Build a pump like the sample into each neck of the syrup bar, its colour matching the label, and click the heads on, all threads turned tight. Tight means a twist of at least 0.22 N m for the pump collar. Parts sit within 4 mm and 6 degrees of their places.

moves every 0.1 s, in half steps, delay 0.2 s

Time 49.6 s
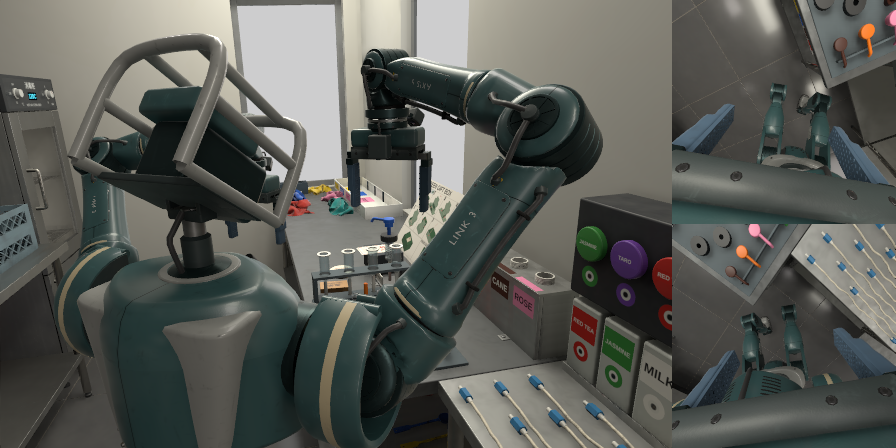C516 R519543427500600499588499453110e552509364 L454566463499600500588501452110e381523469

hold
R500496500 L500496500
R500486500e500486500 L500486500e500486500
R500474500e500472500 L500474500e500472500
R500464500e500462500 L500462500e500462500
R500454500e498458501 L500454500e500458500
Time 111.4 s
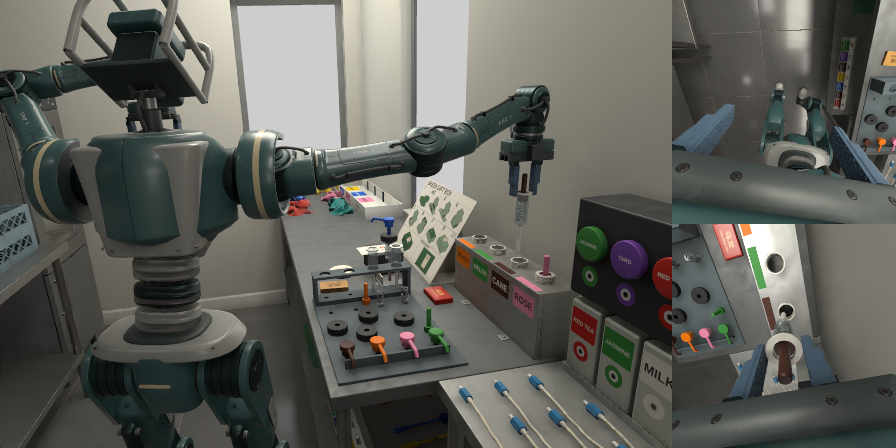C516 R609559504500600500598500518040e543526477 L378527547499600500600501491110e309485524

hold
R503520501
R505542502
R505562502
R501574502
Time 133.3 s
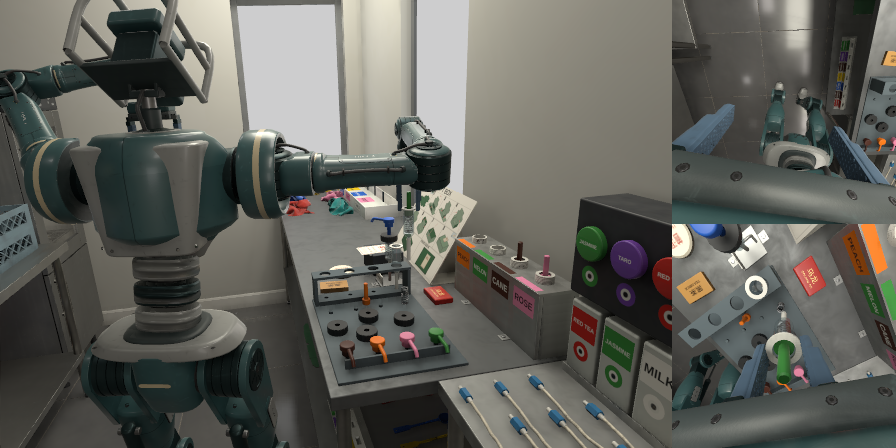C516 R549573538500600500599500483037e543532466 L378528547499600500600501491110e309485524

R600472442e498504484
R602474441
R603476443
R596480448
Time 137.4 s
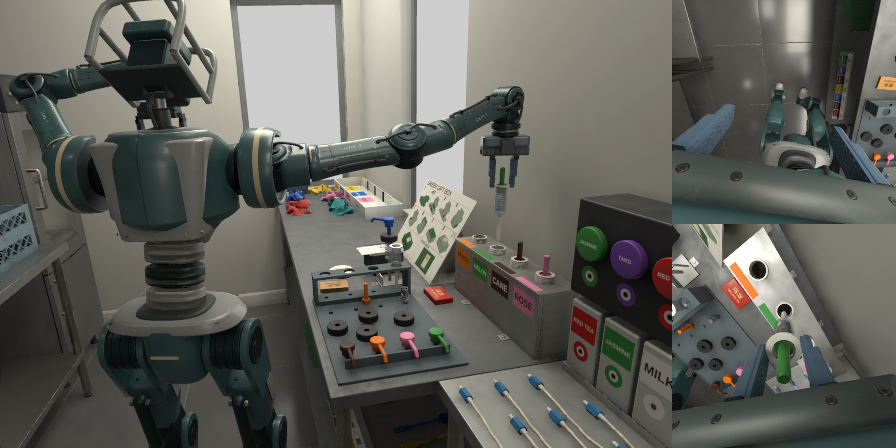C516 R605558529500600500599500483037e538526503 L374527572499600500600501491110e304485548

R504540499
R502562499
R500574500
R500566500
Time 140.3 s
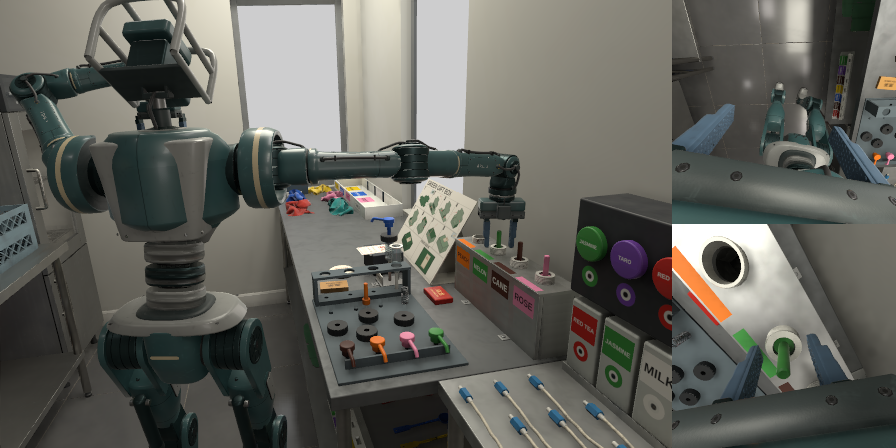C516 R605600529500600500599500483052e539535495 L374527572499600500600501491110e304485548

R496454501
R484438502500498500500
R472436504500496500500
R465448504500494500500
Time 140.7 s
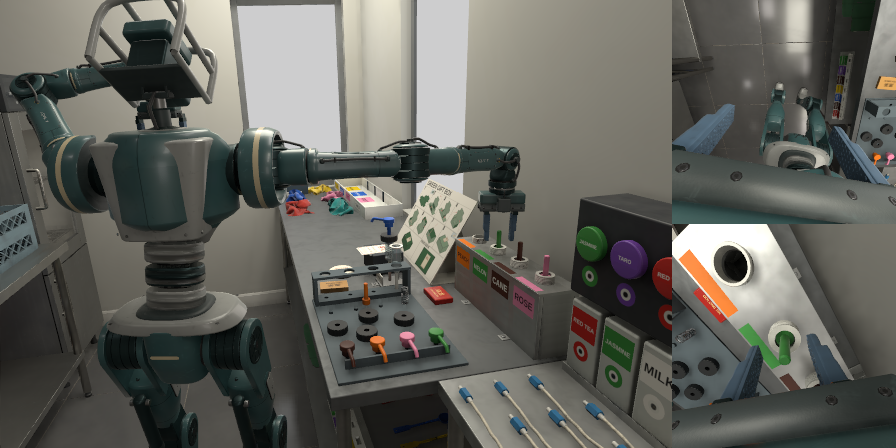C516 R604593529500600500599500483052e539534493 L374527572499600500600501491110e304485548

R462468506500494500500e495502457
R453490507500492500500e492508456 Le502502499
R443510508500490500500e493504453
R432532512500490500500e491500452
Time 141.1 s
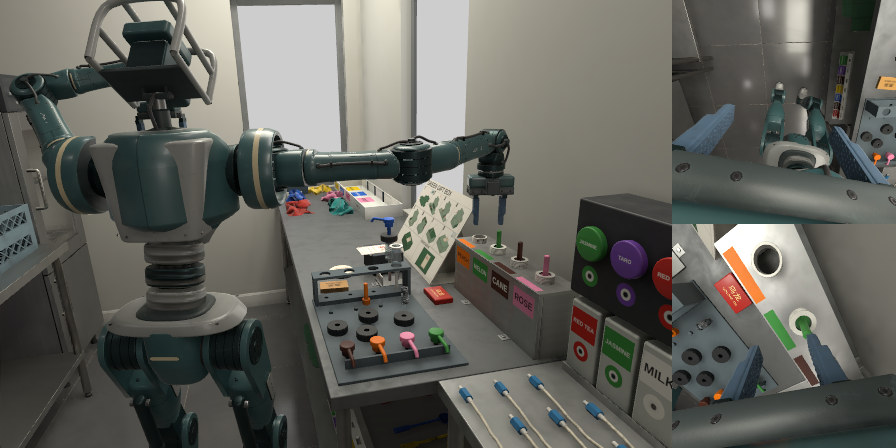C516 R596583530501600500599499488052e538533484 L374528572499600500600501491110e304485548

R421552512501488502500e490502455
R411562514501486502500e487506458 Le500500500
R407566515501484502500
R406566518500484500500
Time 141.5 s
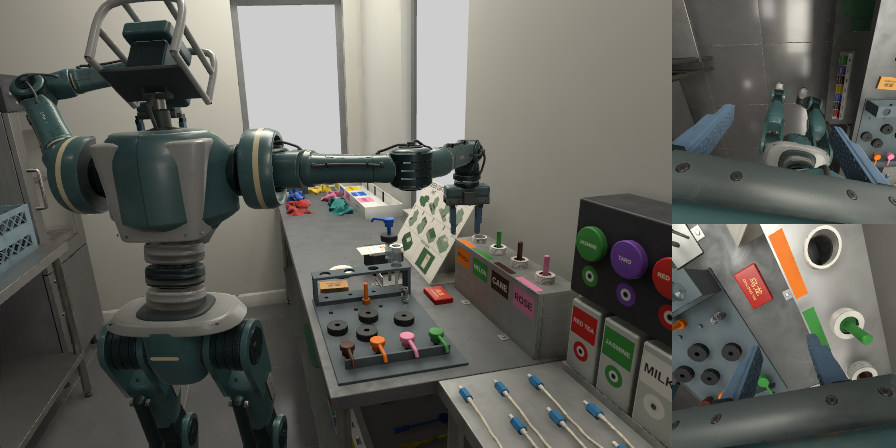C516 R580592532501600500600499496052e536533473 L374527572499600500600501491110e304485548

R406566516500484500500
R406566516501484502500
R407566515501486502500
R421558512500488500500e506504511
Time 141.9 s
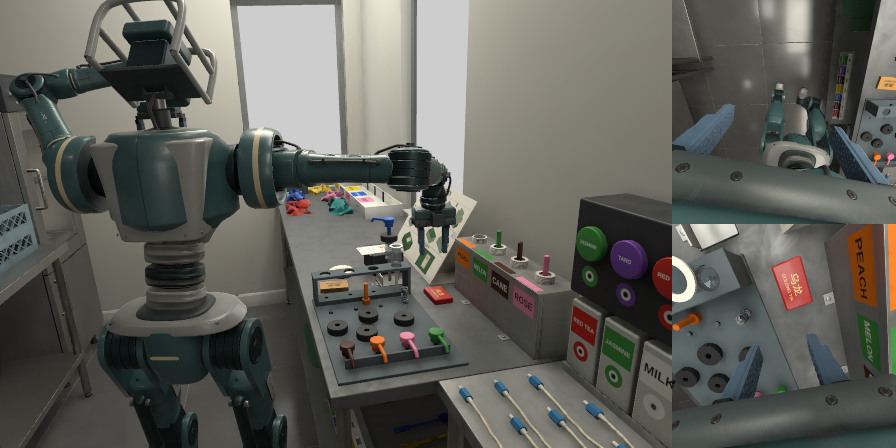C516 R559606536501600500600499508052e534533468 L374527572499600500600501491110e304485548

R440552510500488500500e507504514
R464546507e508502516
R484540502e508500516
R496522500e504502511
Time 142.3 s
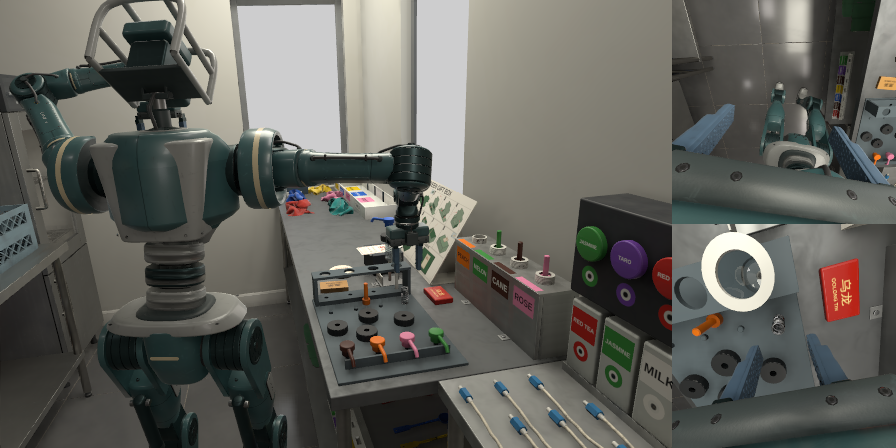C516 R543619538500600500598499517052e535533470 L374527572499600500600501491110e304485548

Re501500504
hold
hold
R501514502500500500480
R501528502
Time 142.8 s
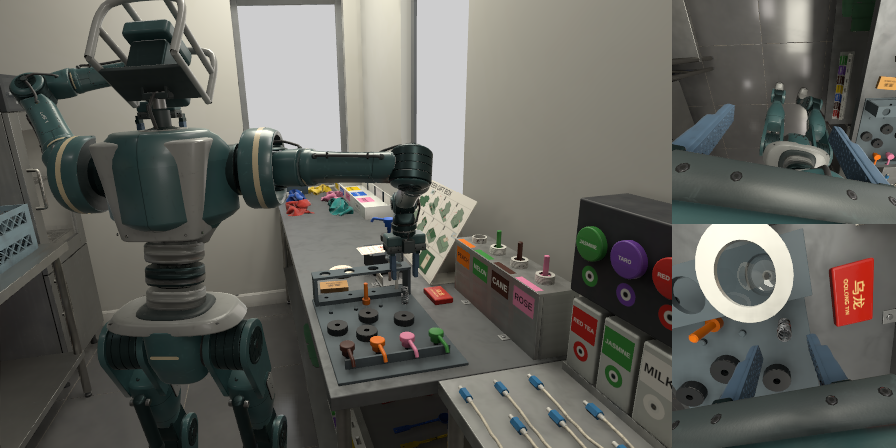C516 R542623538500600500598500518052e535533472 L374527572499600500600501491110e304485548

R501534502
R501534502
R500532500
R500526500
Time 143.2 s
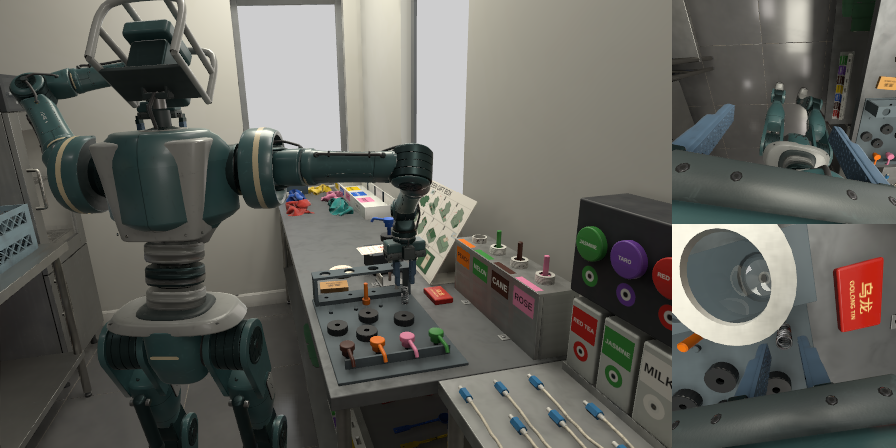C516 R542629539500600500598500518032e536534475 L374527572499600500600501491110e304485548

R500514500
hold
R500500500
hold
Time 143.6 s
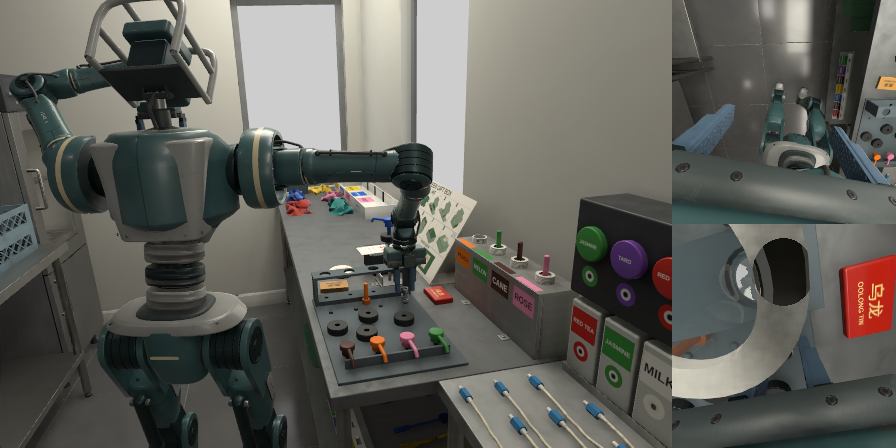C516 R542634539500600500598500517032e537534479 L374527572499600500600501491110e304485548

R500500500500500500486
hold
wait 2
R500496500
R500480500
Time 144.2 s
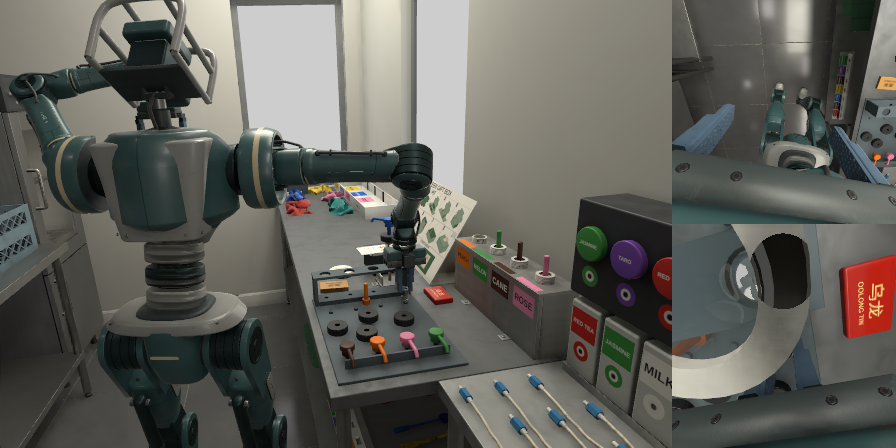C516 R542634539500600500598500517020e537534479 L374527572499600500600501491110e304485548

R499458503
R499432509e491500471
R497412516e491504469
R496398518e493504475
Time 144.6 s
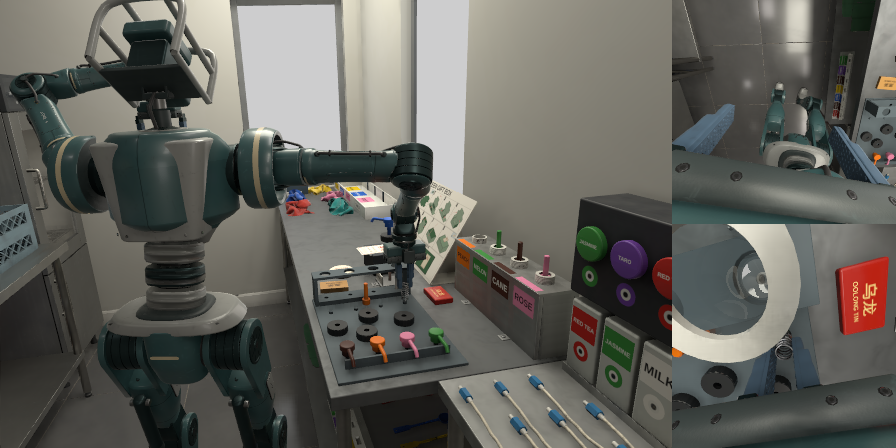C516 R542629539500600500598500517020e537533476 L374527572499600500600501491110e304485548

R495396521e496502484
R496398523
R495408521
R496430518
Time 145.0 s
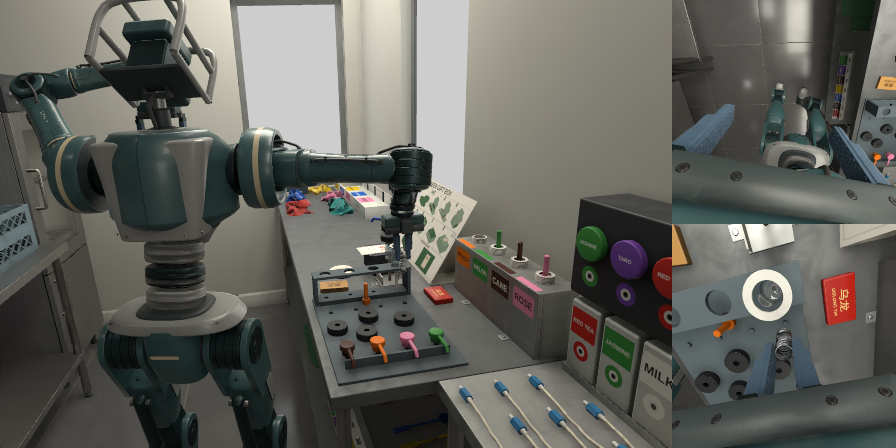C516 R542607543501600501598499518020e535534470 L374527572499600500600501491110e304485548

R496454518
R494478530
R491492544
R492502548
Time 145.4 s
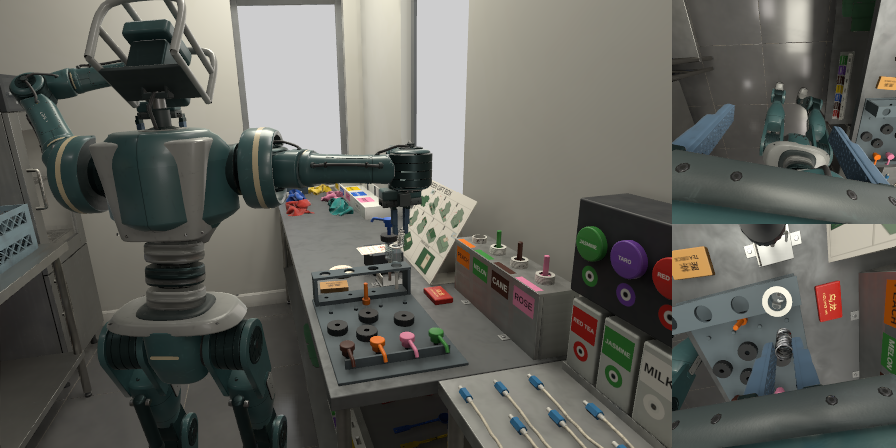C516 R541592547501600500598499518020e536534472 L374527572499600500600501491110e304485548

R494504543
R496502525
hold
hold
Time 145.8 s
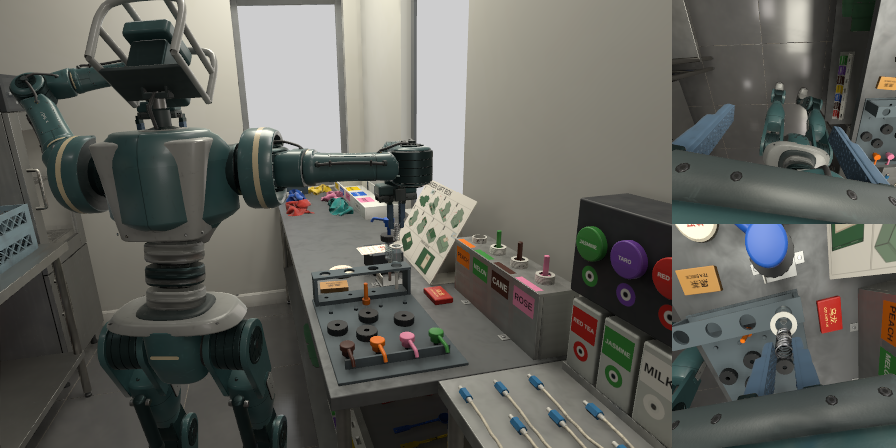C516 R539591556500600500598500518020e538534482 L374527572499600500600501491110e304485548

hold
R502514499
R502530499
R502542499
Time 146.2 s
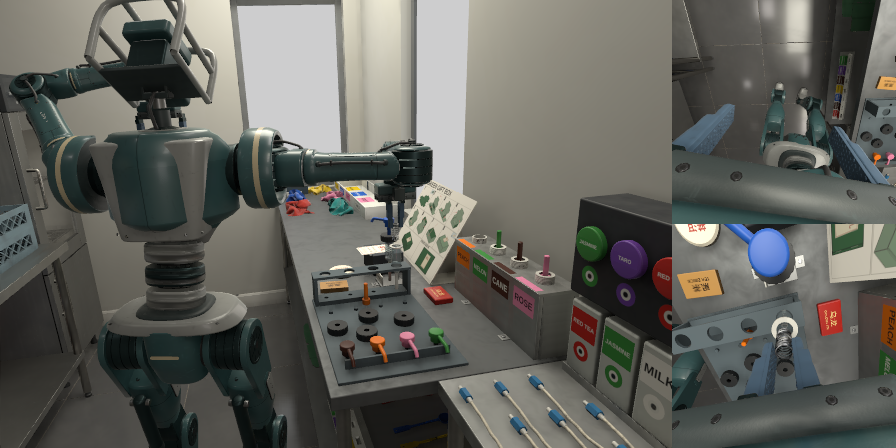C516 R539591557500600500598500517020e538534482 L374527572499600500600501491110e304485548

R502546499
R500546500
R500540500
R500524500
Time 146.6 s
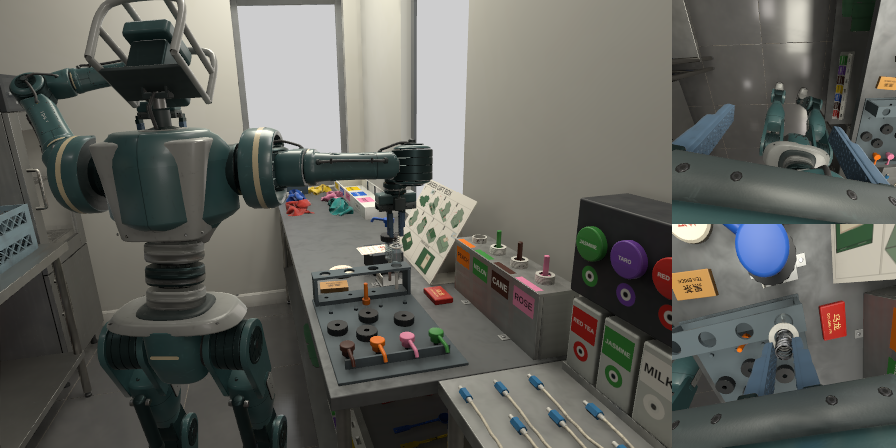C516 R539599557500600500598500518020e538533483 L374527572499600500600501491110e304485548

hold
hold
hold
R500500500500500500509
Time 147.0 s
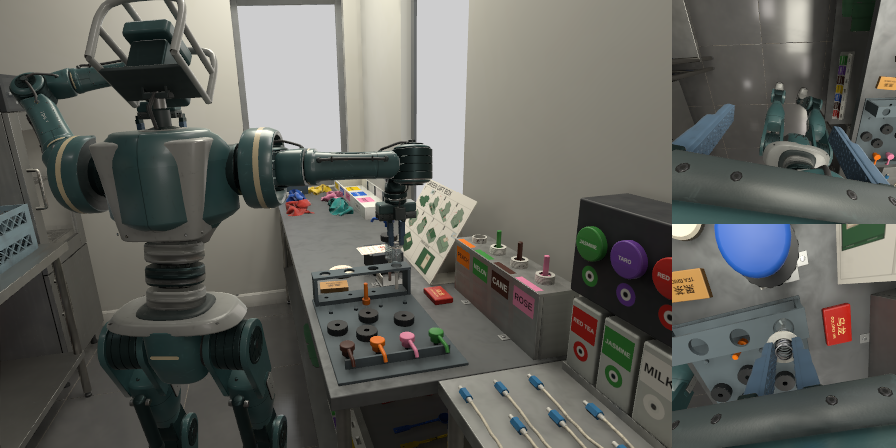C516 R539605557500600500598500518020e538534484 L374527572499600500600501491110e304485548

hold
hold
hold
R500492500
R500478500
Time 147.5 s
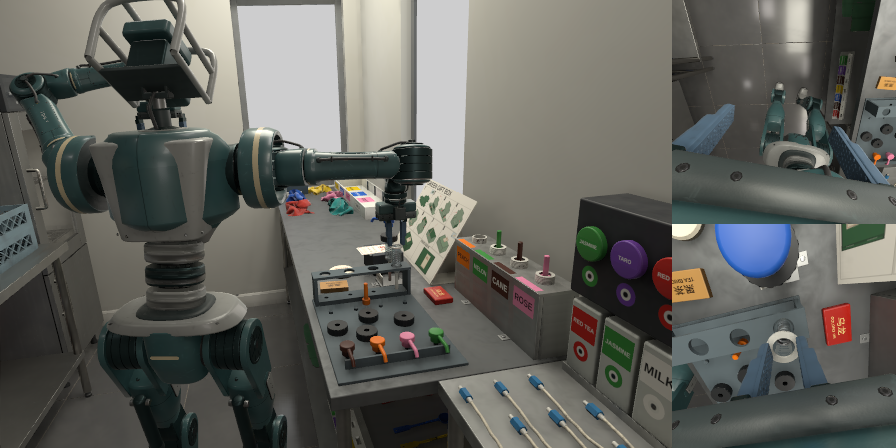C516 R539605557500600500598500517029e538534484 L374527572499600500600501491110e304485548

R500476500
R500486500
hold
hold
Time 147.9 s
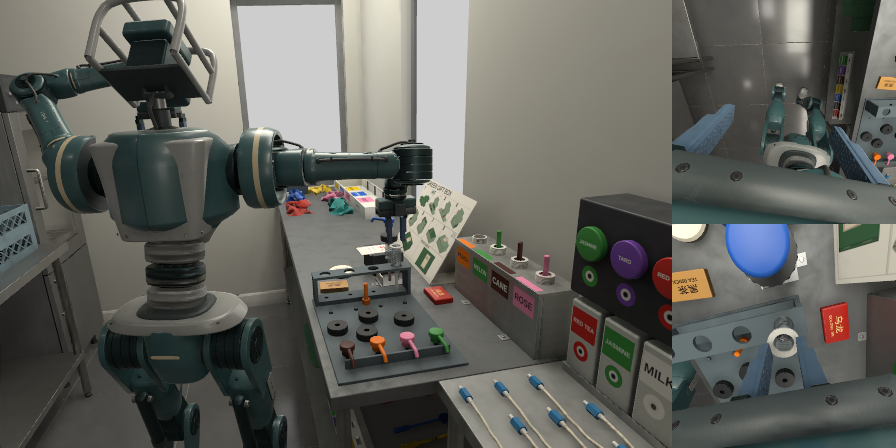C516 R539602557500600500598500518029e538533483 L374527572499600500600501491110e304485548

hold
B497502500
B488509500
B477517499
B471522499
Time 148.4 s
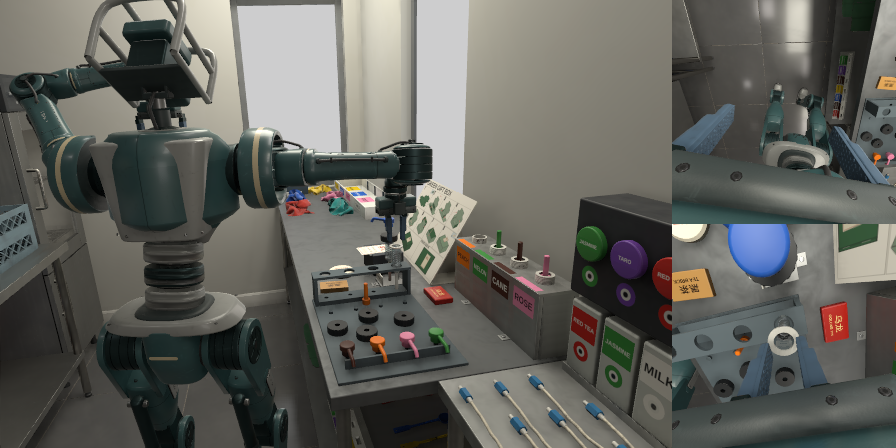C516 R539601557500600500598500518029e538533483 L374527572499600500600501491110e304485548

B473521499
B482514500
hold
hold
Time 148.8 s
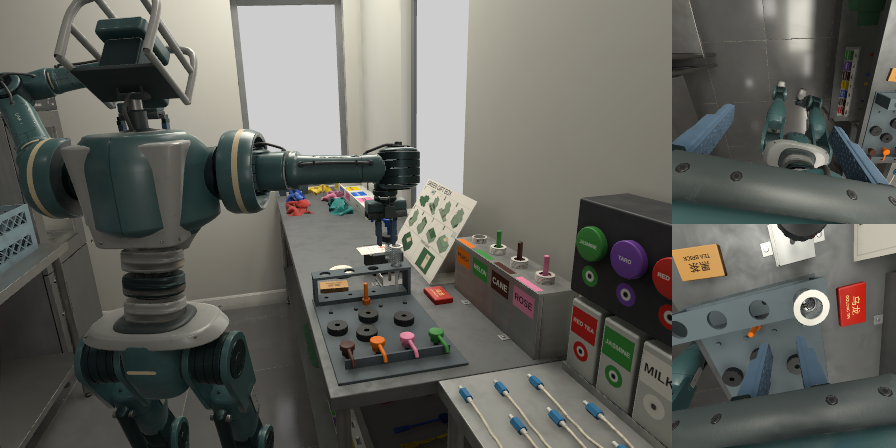C516 R530601546501600500598499517029e529533473 L364527561500600500600500491110e295485538

hold
hold
hold
hold
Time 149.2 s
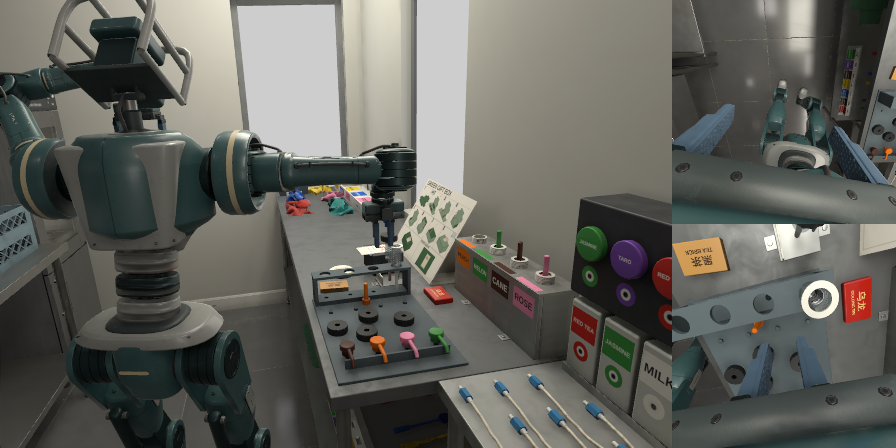C516 R529601545500600500598500517029e527533471 L363527560499600500600501491110e293485536

hold
R488512496500500500497
R473528491
R458546486
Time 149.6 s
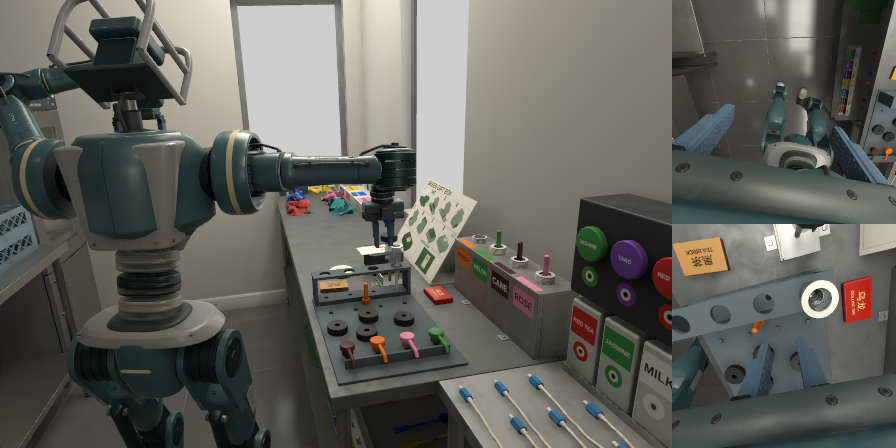C516 R529601545500600500598500517029e527533471 L363527560499600500600501491110e294485537

R449558483
R450560485
R459556487
R476546492
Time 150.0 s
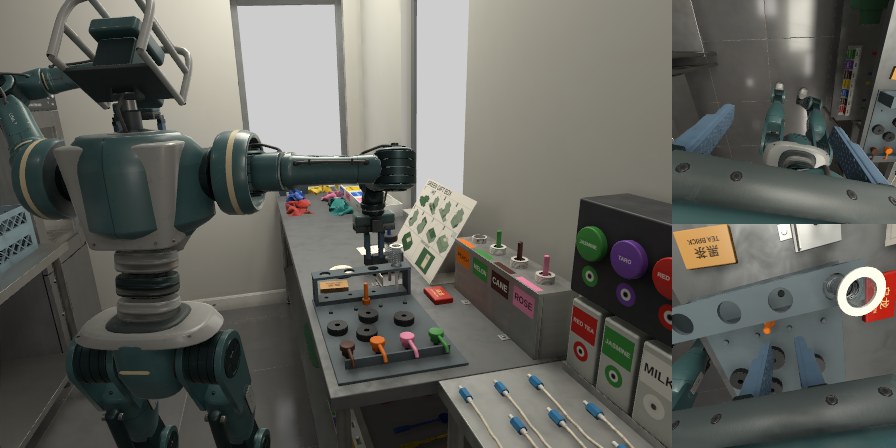C516 R520610542500600500598500517026e527533471 L363527560499600500600501491110e293485537

R490536497
R500518500
hold
R500500500
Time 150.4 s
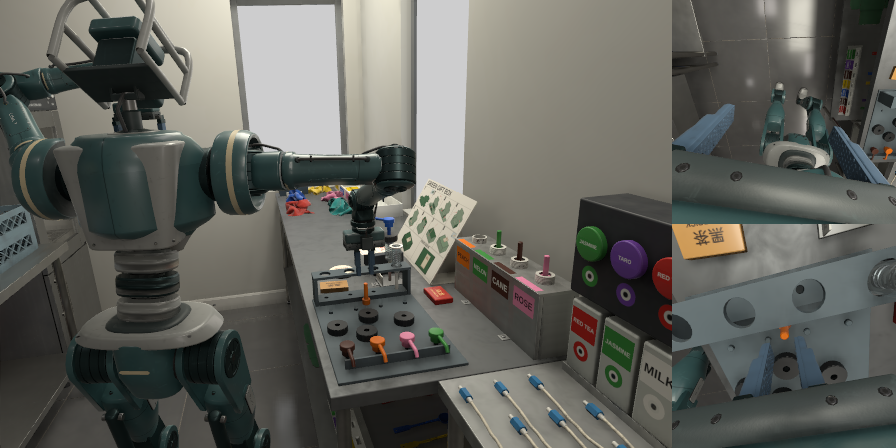C516 R514621540500600500599500517026e528534474 L363527560499600500600501491110e293485537

hold
R500502500
R500514500
R500526500
R500532500
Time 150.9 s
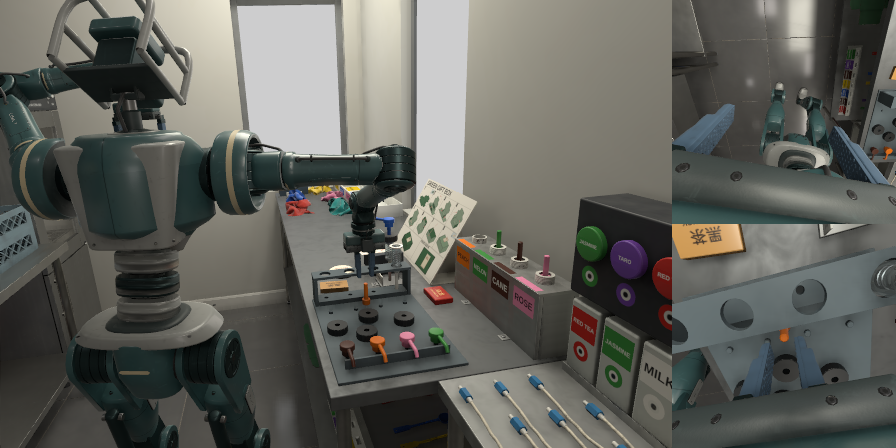C516 R514622540500600500598500517026e528534474 L363527560499600500600501491110e293485537

R501532502
R500530500
R500524500
R500514500
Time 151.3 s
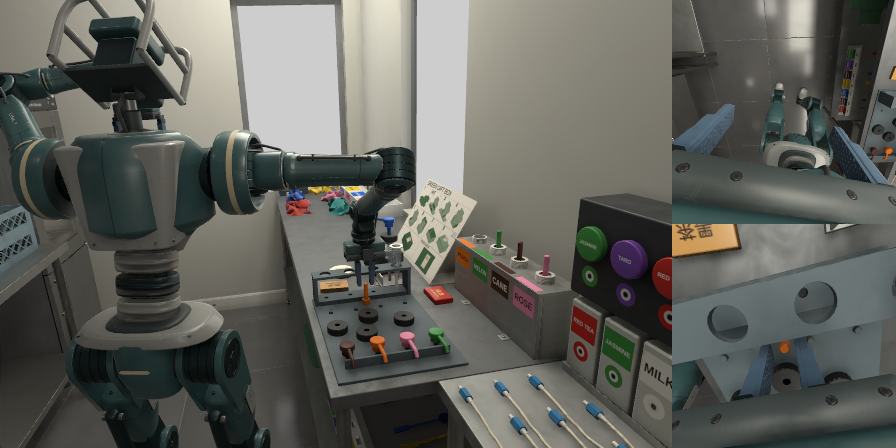C516 R514629540500600500598500517026e528535477 L363527560499600500600501491110e293485537

hold
hold
hold
R500500500500498500483
hold
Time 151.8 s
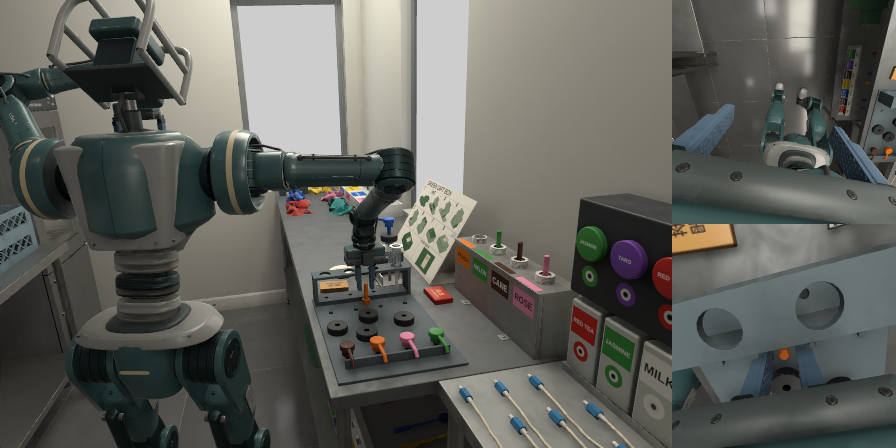C516 R514631540500600500598500517026e528536479 L363527560499600500600501491110e293485537

hold
hold
R500486500
R501464502
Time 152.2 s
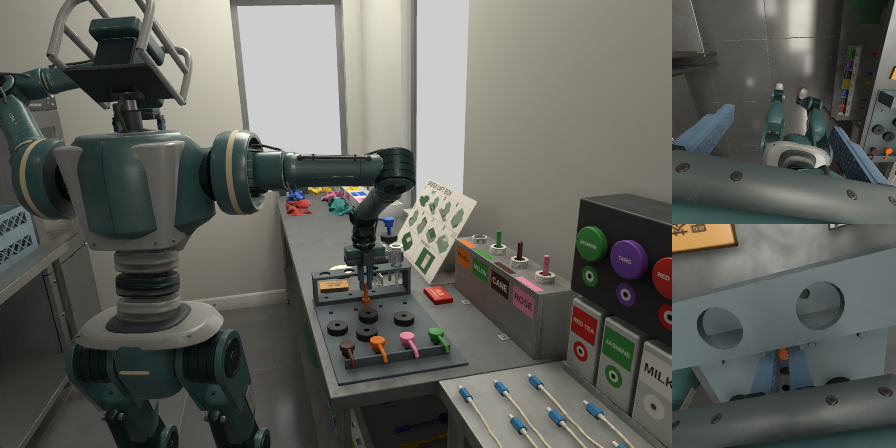C516 R514631540500600500598500518011e528536479 L363527560499600500600501491110e293485537

R503434503
R508404505
R512386508
R518380513e498498473
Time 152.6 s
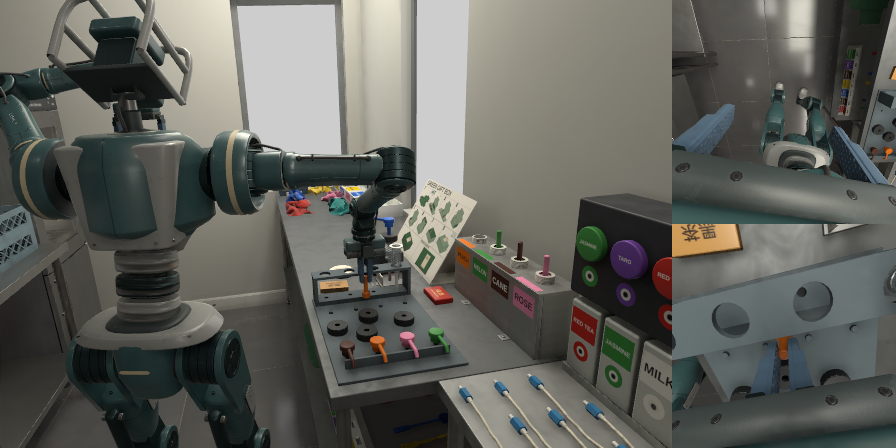C516 R515623541500600500598500518011e528534475 L363527560499600500600501491110e293485537

R523382515e500502487
R528384519e501504502
R534402522
R537430525
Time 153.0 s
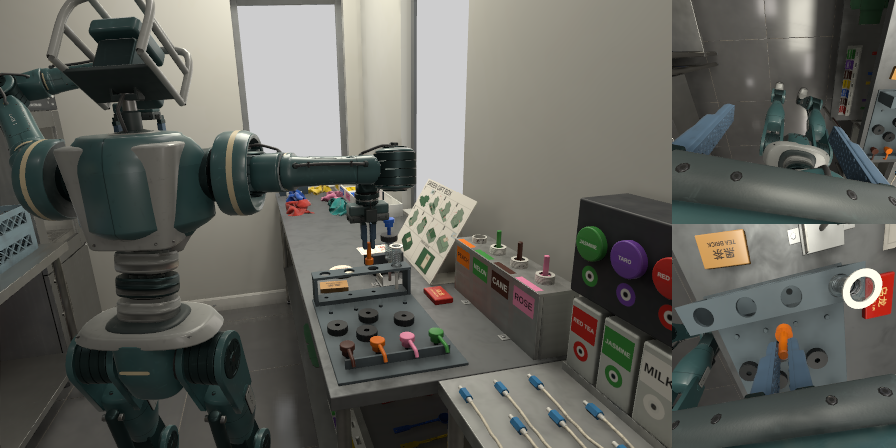C516 R518598543500600500598499518011e527533469 L363527560499600500600501491110e294485536

R543458529
R548482531
R548506531
R545528528500502500500
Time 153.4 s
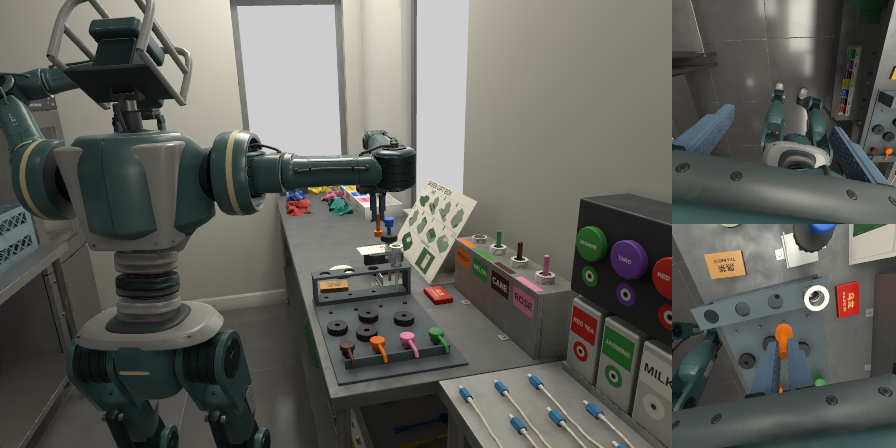C516 R527582549500600500598500518011e528533474 L363527560499600500600501491110e294485536

R539540524
R534544522500500500500
R523532515
R509514507
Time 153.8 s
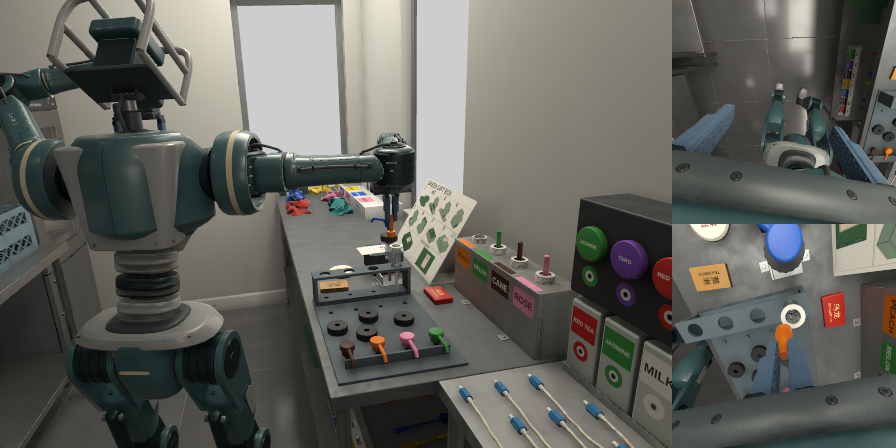C516 R537586555500600500598500517011e528533481 L363527560499600500600501491110e294485536

hold
hold
hold
R500502500
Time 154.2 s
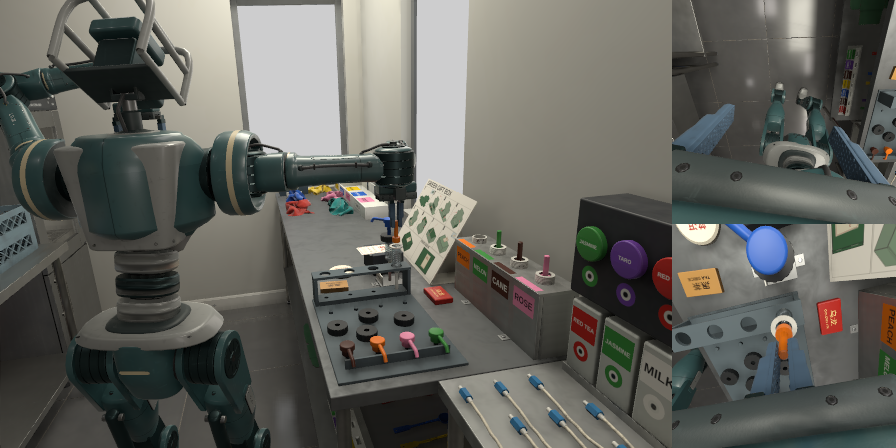C516 R540591557500600500598500518011e528534483 L363527560499600500600501491110e294485536

R500506500
R500510500
R500510500
R500510500
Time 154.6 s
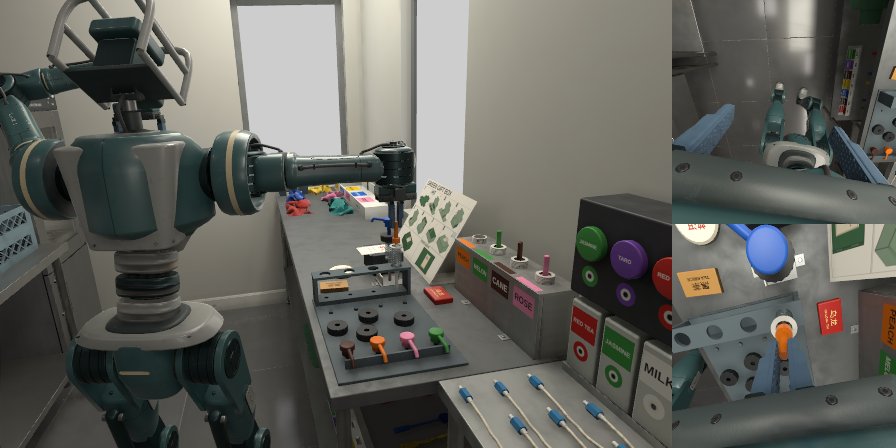C516 R539591557500600500598500518011e528534483 L363527560499600500600501491110e294485536

R500510500
R500512500
R500510500
R500510500
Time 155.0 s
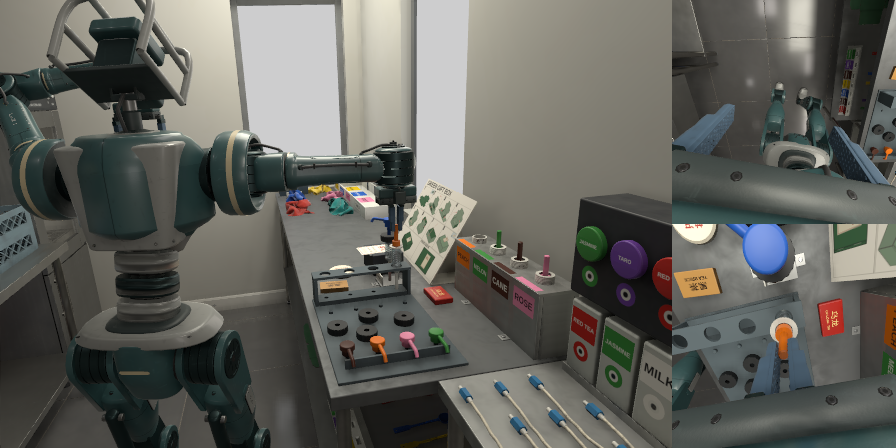C516 R540594557500600500598500518011e528534483 L363527560499600500600501491110e294485536

R500510500
R500510500
R500512500
R500512500
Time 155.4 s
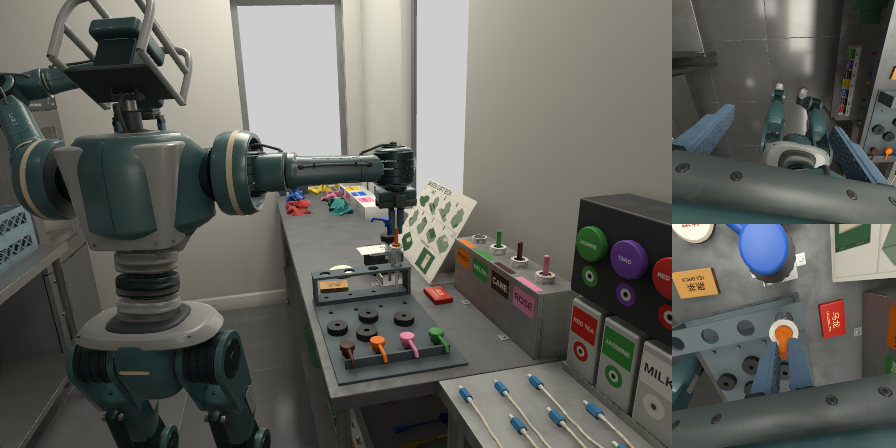C516 R540596557500600500598500518011e528534483 L363527560499600500600501491110e294485536

R500510500
R500508500
hold
hold
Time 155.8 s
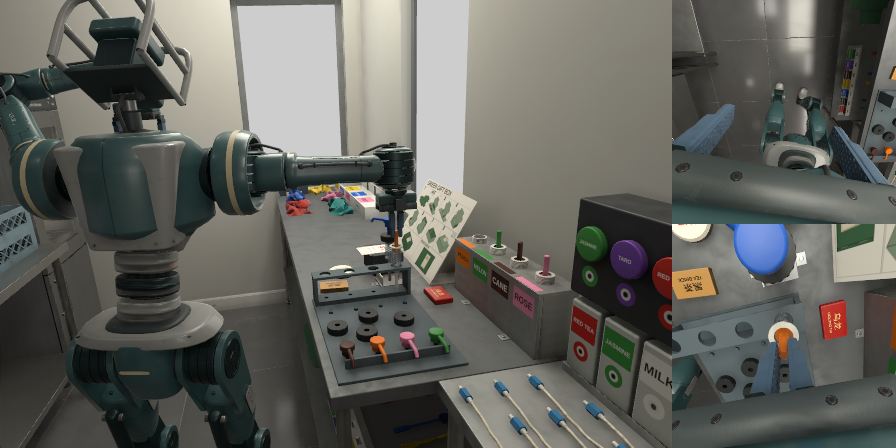C516 R540598557500600500598500518011e528534483 L363527560499600500600501491110e294485536

R500500500500500500540
R500500500500500500540
R500500500500500500540
R500500500500500500535
hold
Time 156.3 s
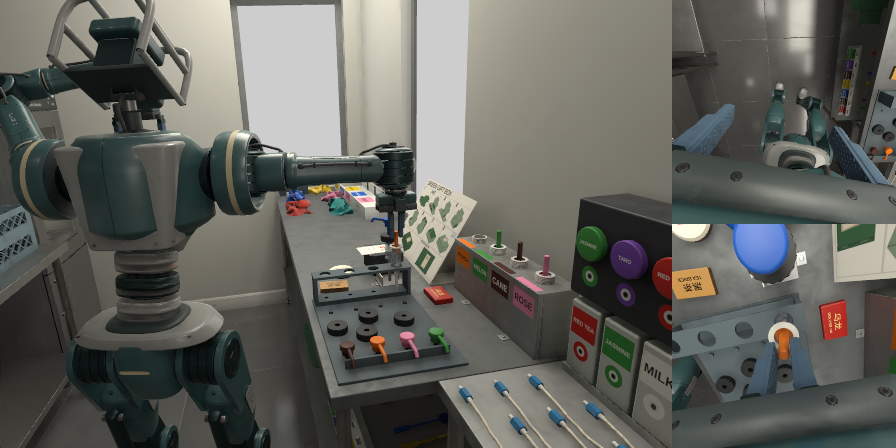C516 R540599557500600500598500518020e528534484 L363527560499600500600501491110e294485536

hold
hold
hold
R500502500503500501500
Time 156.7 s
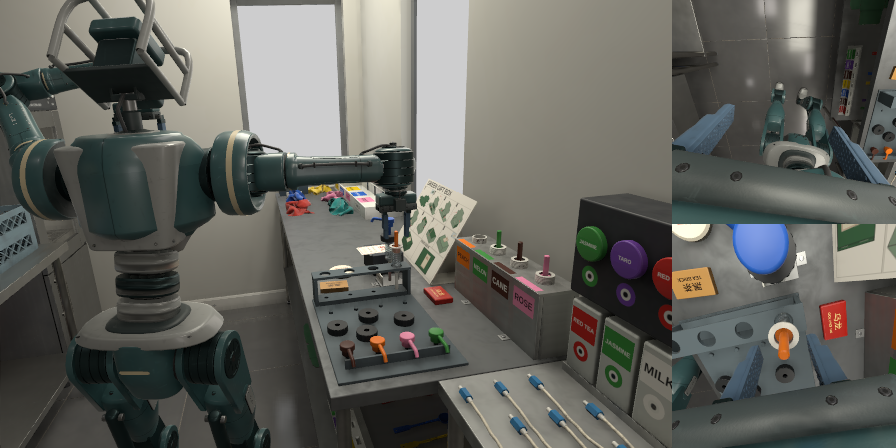C516 R540599557500600500598500518056e528534484 L363527560499600500600501491110e294485536

R501518502511500502500
R501534502522500502500
R500538500527500505500
R500534500525500505500
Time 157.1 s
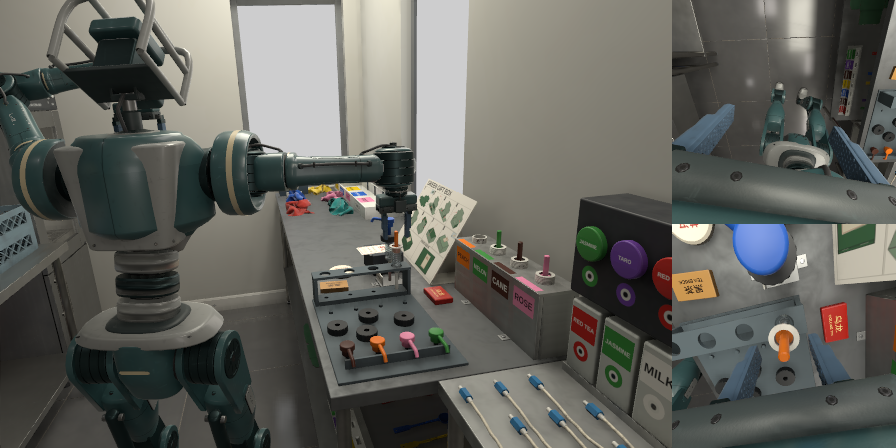C516 R539600557499600503598500518055e528534482 L363527560499600500600501491110e294485536

R500522500516500503500
hold
hold
hold
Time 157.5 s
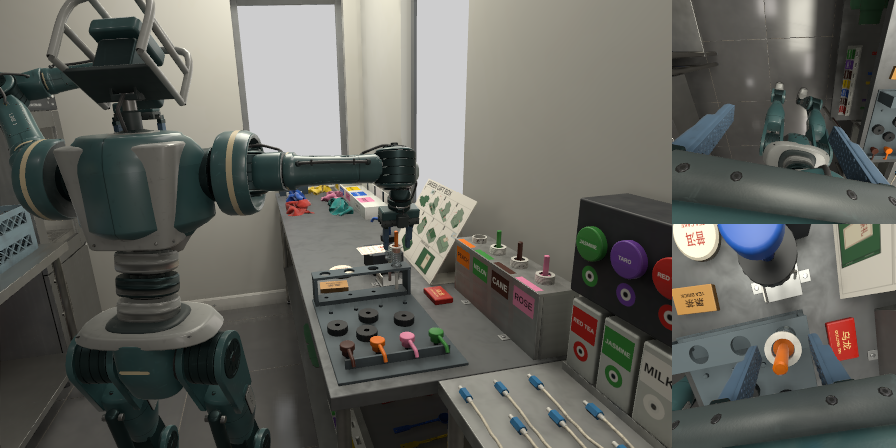C516 R539607557496598520598500518055e528534475 L363527560499600500600501491110e294485536

R502500499500500500481
hold
R500500500
hold
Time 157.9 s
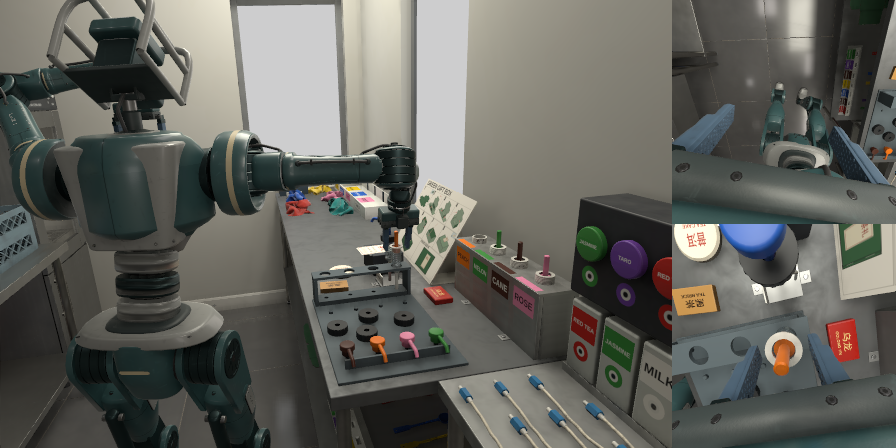C516 R539607557496598521598500518050e528534475 L363527560499600500600501491110e294485536

R500496500
R500478500
R500454500
R500424500
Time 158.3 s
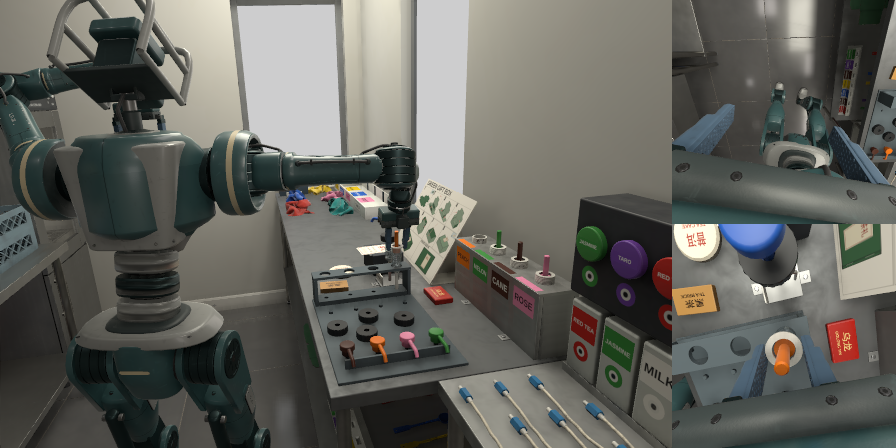C516 R539607557496598520598500518040e528533475 L363527560499600500600501491110e294485536

R500404500
R506410498500502500500
R516426498500506500500
R538442494500516500500
